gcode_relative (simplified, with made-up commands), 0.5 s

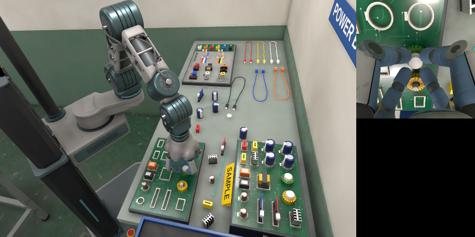R 186 -412 865, -1 -1 -100, -18 -98 1, 24, tips 0 -21 155, 21 0 156, 0 22 156, -21 0 156. Base. Camera -80 -801 1531, 42 60 -68, 75 -65 -12

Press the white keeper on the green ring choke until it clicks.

G91 G1 X0.4 Y0.3 Z11.3 A0.4 B-0.4 C-0.2 S32.6
M100 (thumb) 0.0 -4.1 2.0
M100 (index) 3.6 0.0 1.0
M100 (middle) 0.0 4.1 1.0
M100 (ring) -4.1 0.0 1.0
